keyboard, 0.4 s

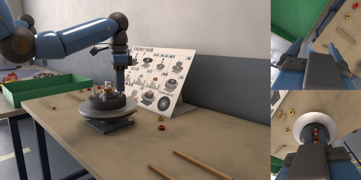R -61 194 757, 0 100 0, 18 0 -98, 24. L -545 156 1173, 6 99 14, 91 0 -41, 94. Base. Camera 341, -1 26 96, 100 2 0

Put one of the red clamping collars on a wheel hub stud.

R> d1 f10 x24
